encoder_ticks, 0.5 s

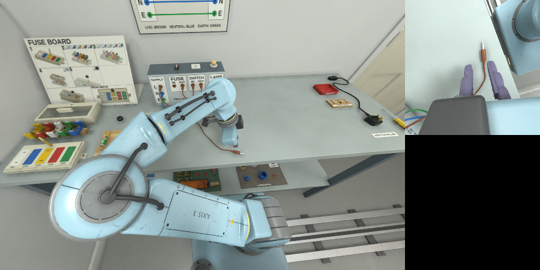R joints -91 52 -113 131 1 81 44, 322 28 915, -11 -41 -91, -97 26 0, 25. Torso joints 349. Camera 15 178 1330, 62 -5 -78, -9 -100 0
1014,2642,767,3541,2065,2972,2546,25,349

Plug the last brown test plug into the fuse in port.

1045,2664,782,3583,2098,2943,2563,25,349
